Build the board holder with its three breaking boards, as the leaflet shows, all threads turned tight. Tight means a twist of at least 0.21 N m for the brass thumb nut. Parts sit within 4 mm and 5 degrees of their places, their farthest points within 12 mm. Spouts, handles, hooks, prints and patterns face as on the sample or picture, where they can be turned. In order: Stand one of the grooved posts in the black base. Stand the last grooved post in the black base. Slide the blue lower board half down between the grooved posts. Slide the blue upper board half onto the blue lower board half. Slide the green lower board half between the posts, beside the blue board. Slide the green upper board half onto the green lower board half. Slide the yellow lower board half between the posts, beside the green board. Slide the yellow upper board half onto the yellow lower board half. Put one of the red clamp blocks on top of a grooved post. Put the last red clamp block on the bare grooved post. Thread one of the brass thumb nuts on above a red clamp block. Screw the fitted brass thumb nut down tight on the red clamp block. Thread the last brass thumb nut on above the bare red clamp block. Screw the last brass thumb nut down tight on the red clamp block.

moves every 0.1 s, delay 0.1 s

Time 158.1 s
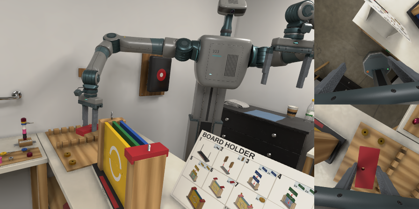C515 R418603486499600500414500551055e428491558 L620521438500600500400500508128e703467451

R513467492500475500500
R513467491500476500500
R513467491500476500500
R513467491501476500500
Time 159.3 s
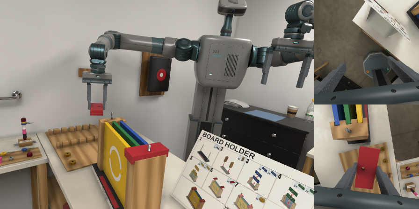C515 R429572476500600500405499469055e428486560 L620521438500600500400500508128e703467451

R513469492500475500500
R513471492500476500500
R513476492500476500500
R513482491500476500500
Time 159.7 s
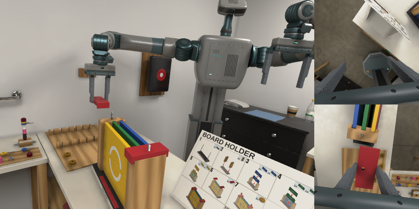C515 R432562473500600500418499443055e428487558 L620521438500600500400500508128e703467451

R513487491500476500500
R513491491500476500500
R513494492500475500500
R512495492500475500500
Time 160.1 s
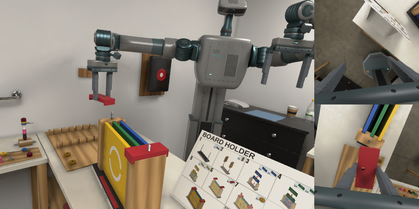C515 R436559469500600500437500423055e427490555 L620521438500600500400500508128e703467451

R512496492500475500500
R513496491500476500500
R513496491500476500500
R513496491500476500500
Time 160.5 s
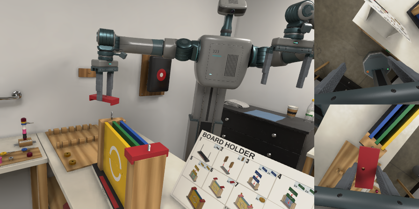C515 R440558466500600500461500408055e427492551 L620521438500600500400500508128e703467451

R513496491500476500500
R512496492500476500500
R513496492500475500500
R512496492500475500500e501504486
